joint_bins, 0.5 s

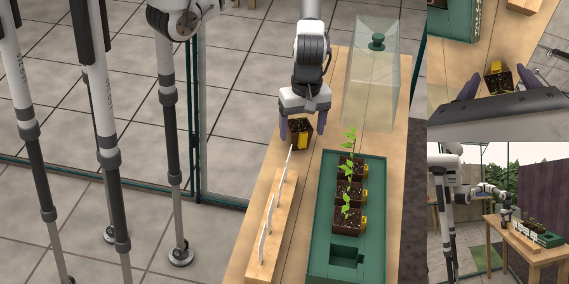R joints -62 100 93 134 85 81 -19, 586 -25 57, 1 1 -100, -79 -61 -1, 80. Torso joints 634. Base. Camera 891 -1147 958, -33 70 -63, 90 43 0

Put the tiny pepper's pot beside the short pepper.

129 129 125 127 125 129 127 119 128 128 128 128
